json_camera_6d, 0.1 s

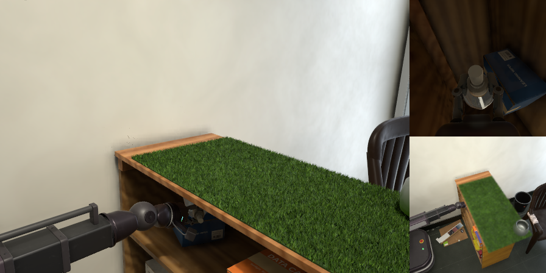R -12 225 1031, 75 11 65, -31 93 20, 30. Camera 614, 2 -96 -27
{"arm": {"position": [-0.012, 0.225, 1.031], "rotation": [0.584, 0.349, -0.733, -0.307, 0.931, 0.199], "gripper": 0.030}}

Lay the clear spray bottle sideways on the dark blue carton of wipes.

{"arm": {"position": [-0.006, 0.229, 1.039], "rotation": [0.566, 0.380, -0.731, -0.355, 0.913, 0.200], "gripper": 0.021}}
